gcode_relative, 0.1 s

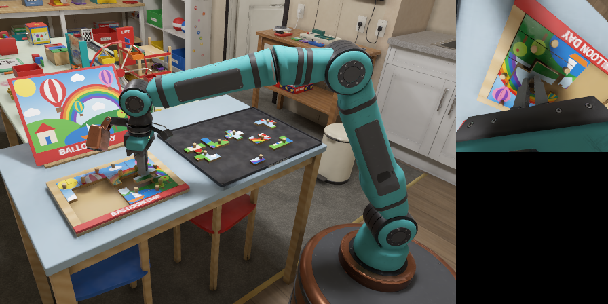R 261 794 834, 0 0 -100, -92 39 0, 11. Camera -649 838 1422, 82 -28 -50, -29 -96 6

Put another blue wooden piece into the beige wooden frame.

G91 G1 X0.1 Y0.0 Z0.0 A0.0 B0.0 C0.0 S0.0
